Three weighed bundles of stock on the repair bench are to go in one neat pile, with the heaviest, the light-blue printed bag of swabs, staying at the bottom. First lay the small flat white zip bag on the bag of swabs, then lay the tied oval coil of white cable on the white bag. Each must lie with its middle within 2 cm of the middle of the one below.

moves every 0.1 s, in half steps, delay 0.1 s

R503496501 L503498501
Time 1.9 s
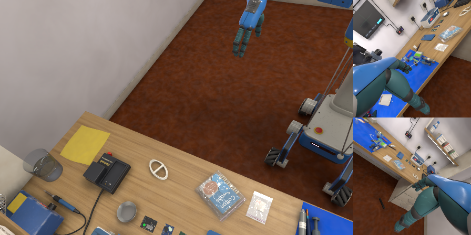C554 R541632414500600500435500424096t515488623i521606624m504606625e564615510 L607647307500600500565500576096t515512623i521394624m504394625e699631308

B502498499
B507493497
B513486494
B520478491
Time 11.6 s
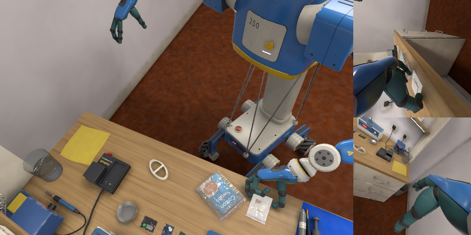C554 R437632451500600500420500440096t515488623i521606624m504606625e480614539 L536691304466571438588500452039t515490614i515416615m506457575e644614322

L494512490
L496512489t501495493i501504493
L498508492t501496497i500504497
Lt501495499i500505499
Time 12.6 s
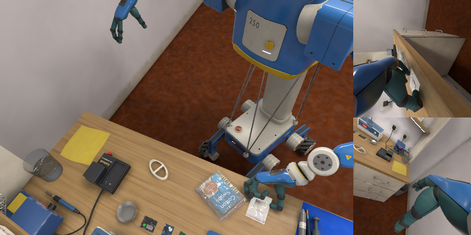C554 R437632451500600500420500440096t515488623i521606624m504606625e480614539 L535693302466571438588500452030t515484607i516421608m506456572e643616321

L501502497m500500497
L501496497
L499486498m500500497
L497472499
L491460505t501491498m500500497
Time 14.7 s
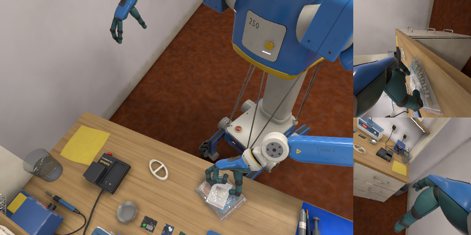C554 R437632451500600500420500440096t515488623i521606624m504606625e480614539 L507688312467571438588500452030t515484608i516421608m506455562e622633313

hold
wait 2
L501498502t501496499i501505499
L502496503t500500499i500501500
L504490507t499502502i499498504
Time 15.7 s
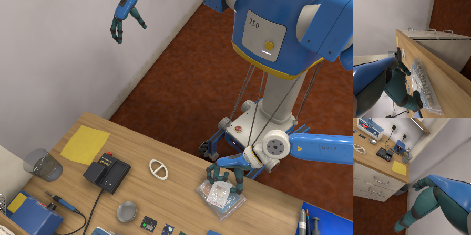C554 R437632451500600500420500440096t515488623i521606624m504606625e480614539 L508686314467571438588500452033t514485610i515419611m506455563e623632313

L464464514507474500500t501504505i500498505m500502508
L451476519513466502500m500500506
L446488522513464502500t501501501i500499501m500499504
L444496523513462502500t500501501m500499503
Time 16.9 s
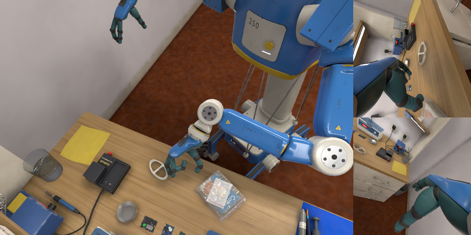C554 R437632451500600500420500440096t515488623i521606624m504606625e480614539 L479680325506584446598505519041t515492618i515414619m506457574e575656323

L443498521512464500500e411496542
L445502520513464502500e417492543
L446504519511464503500
L451510519511464503500
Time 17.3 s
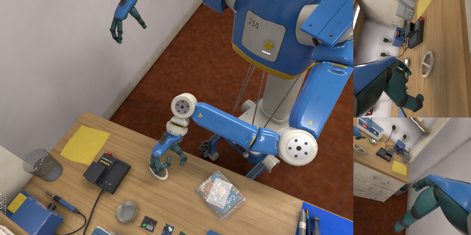C554 R437632451500600500420500440096t515488623i521606624m504606625e480614539 L467681330518588457590503544041t515492618i515414619m506457574e557656332

L454510517511468503500
L462512515506480503500
L474510510503490501500
L485506506
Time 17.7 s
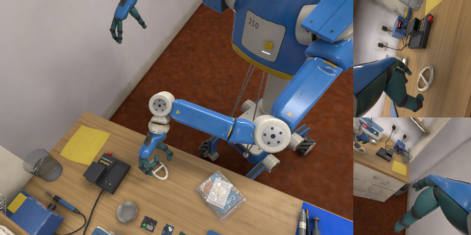C554 R436632451500600500420500440096t515488623i521606624m504606625e480614539 L458684334525591468578500562041t515492618i515414619m506457574e544654341

L492500502
hold
hold
L503498501
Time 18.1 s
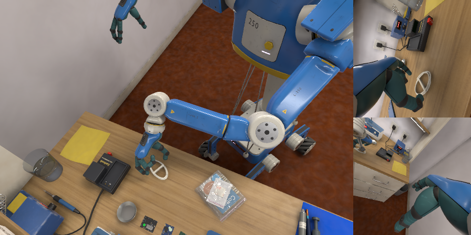C554 R437632451500600500420500440096t515488623i521606624m504606625e480614539 L455685335526591468577500563041t515492618i515414619m506457574e541653343

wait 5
L503496498
hold
hold
hold
L503506501
L503516501501500502500
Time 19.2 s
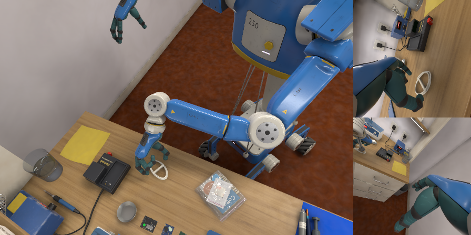C554 R437632451500600500420500440096t515488623i521606624m504606625e480614539 L455685335526591468577500563041t515492618i515414619m506457574e542653343

L503522501
L502520499
L503514501
L504512500t500498497i500505493
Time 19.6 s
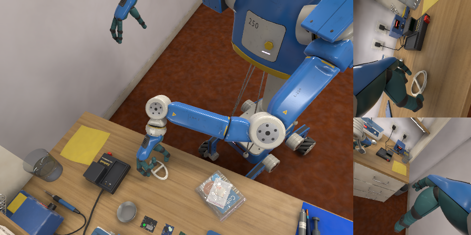C554 R437632451500600500420500440096t515488623i521606624m504606625e480614539 L455689335525592469577500563041t515492618i515414619m506457574e543655344

L505514497t500495492
L506518494i500505492
L506514494t501495493i501504494
L506508494t501496495i501504496
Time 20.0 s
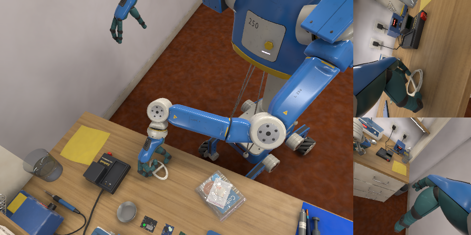C554 R437632451500600500420500440096t515488623i521606624m504606625e480614539 L456693335526592469577500563034t515488611i515420611m506457574e544656344

L504506495t501496497i501504498
Lt500499500i500501500
Lt500497500i500503500m500500498
Lt500494500i500506499m500500497
Lt501493500i501507499m500500497
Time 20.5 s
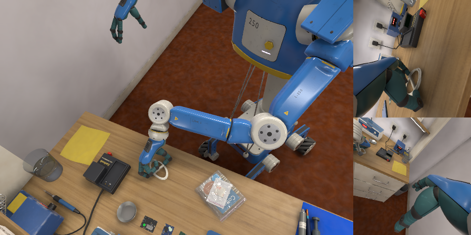C554 R437632451500600500420500440096t515488623i521606624m504606625e480614539 L456694334525592469577500563029t515484607i516422608m506457573e544657344

Lt501492499i501508498m500500497
Lm500500497
Lm500500497
hold
L503494501m500500497
L503480501
L503462498498506501500
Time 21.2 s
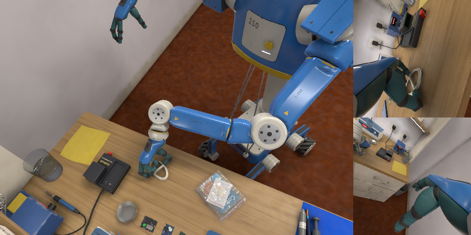C554 R437632451500600500420500440096t515488623i521606624m504606625e480614539 L456694334525592469577500563029t515484607i516423607m506456568e544657344

L510446497498514501500m500500497
L521448493500524500500
L535458485502530499500e546494451
L549474477500534500500m500499498
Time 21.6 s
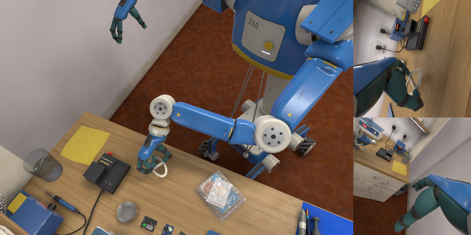C554 R437632451500600500420500440096t515488623i521606624m504606625e480614539 L457685334522591466583501556029t516484607i516423607m506456564e546655340

L555486475500536500500
L557494474500536500500
L557496474502534499500
L557498474502534499500
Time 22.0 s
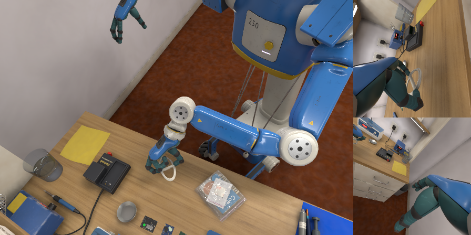C554 R437632451500600500420500440096t515488623i521606624m504606625e480614539 L466682329514591462593501536029t516484607i516423607m506455563e561656329

L557498474500534500500
L557498474500536500500
L557498474500536500500
L556498473502536499500
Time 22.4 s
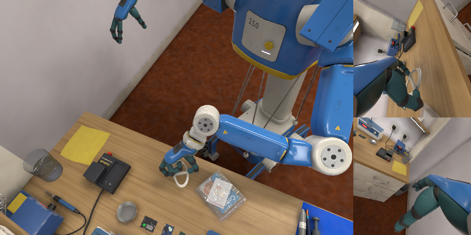C554 R437632451500600500420500440096t515488623i521606624m504606625e480614539 L477682324505591459599500513029t516484607i516423607m506455562e578656322

L557498472502534499500
L557498474500534500500
L558498473500534500500
L557496474500536500500
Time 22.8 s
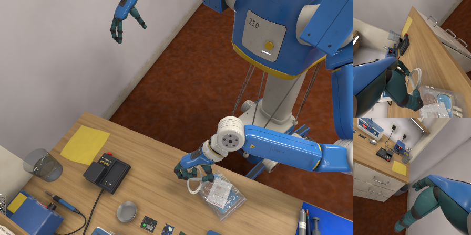C554 R437632451500600500420500440096t515488623i521606624m504606625e480615539 L489682318494591460599500484029t516484607i516423607m506455562e595651316

L557498472502536499500
L556504473502532499500
L554514474500524500500
L541522479500516500500
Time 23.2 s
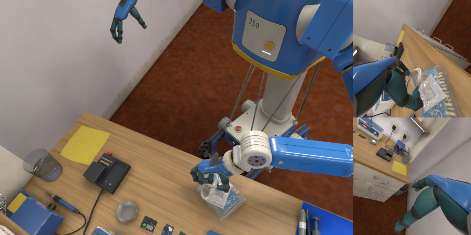C554 R437632451500600500420500440096t515488623i521606624m504606625e480615539 L500682313484591463592500461029t516484607i516423607m506455562e610642313

L525526488500508500500
L510522497
L504514500
L500504500
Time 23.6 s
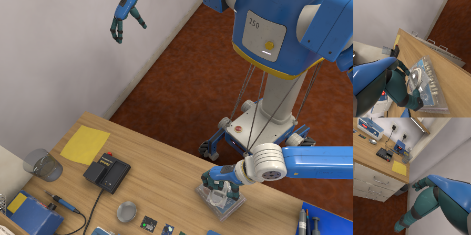C554 R437632451500600500420500440096t515488623i521606624m504606625e480614539 L505687310481591464589500454029t516484607i516423607m506455562e616641314

L503500501
hold
hold
hold
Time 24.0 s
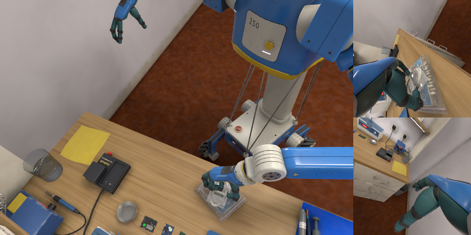C554 R437632451500600500420500440096t515488623i521606624m504606625e480614539 L505688310481591464589500454029t516484607i516423607m506455562e617641314

hold
Lt500494499i501505499
Lt500498500i500502500
Lt500501500i500499500
Lt499503502i499497503
Lt499505503i499496505
Lt499504503
Lt500503503m500501503
hold
L500498500t500502503i500497503m500501505
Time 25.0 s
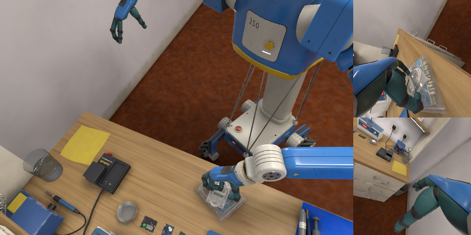C554 R437632451500600500420500440096t515488623i521606624m504606625e480614539 L505688310481591464589500454036t515488610i515419612m506455562e617641314

L502490503t499501503i500497504m500500506
L503482505t500502505i501496506m500500506
L505472504m500500506
L504460502t501502504i500497505
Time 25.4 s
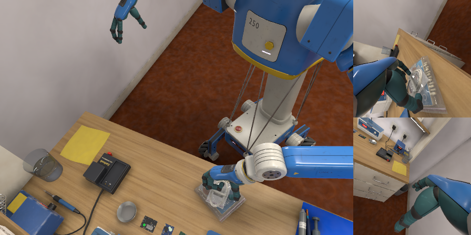C554 R437632451500600500420500440096t515488623i521606624m504606625e480614539 L505687310482591464589500454040t514491615i515415617m506457570e617640314

L510438506t501505508i500498507
L521420513t499503507m500500501
L539416524t498503505i500498504
L557422534t501501502i500499501
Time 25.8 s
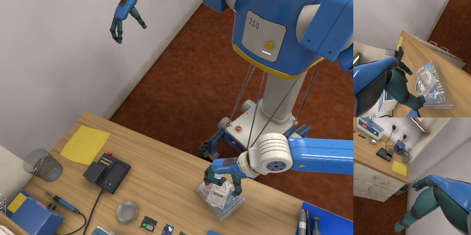C554 R437632451500600500420500440096t515488623i521606624m504606625e480614539 L507676311481591464589500454046t515495623i515411624m506457573e619634312

L568436542
L571450542
L557466534t500501500
L539478524
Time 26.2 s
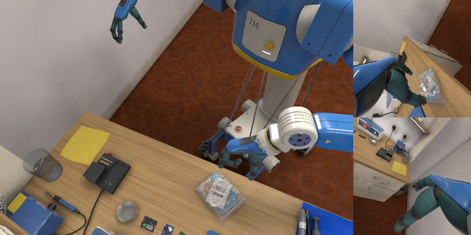C554 R437632451500600500420500440096t515488623i521606624m504606625e480614539 L520662319481591463589500454048t516496625i515410625m506457574e631620314

L519490512
hold
hold
hold
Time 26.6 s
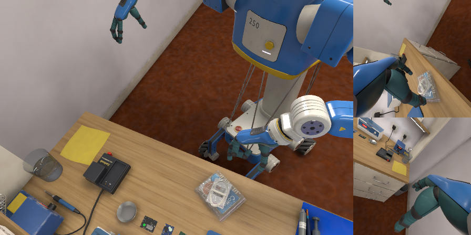C554 R437632451500600500420500440096t515488623i521606624m504606625e480614539 L525660322481591464589500454048t515497625i515410625m506457574e635614316

hold
hold
hold
hold
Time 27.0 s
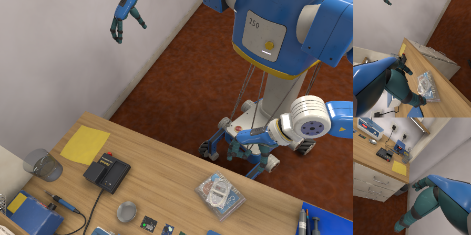C554 R437632451500600500420500440096t515488623i521606624m504606625e480614539 L525660322482591464589500454048t515497625i515410625m506457574e635614316

hold
hold
hold
hold
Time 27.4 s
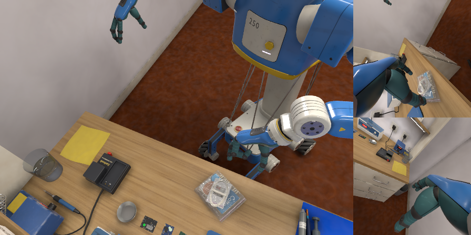C554 R437632451500600500420500440096t515488623i521606624m504606625e480614539 L525660322482591464589500454048t515497625i515410625m506457574e635614316

done
